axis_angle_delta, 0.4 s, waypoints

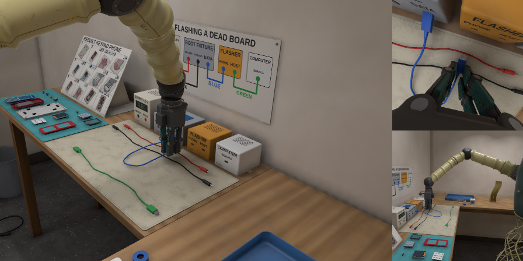R 854 -299 846, 1 1 -100, -19 -98 -1, 15. Camera 73 -952 1371, 74 53 -41, 59 -80 4

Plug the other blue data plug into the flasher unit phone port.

position: 1.5 -0.5 0.0; rotation: -0.06 -0.20 -0.98 0.1; gripper: 0.0
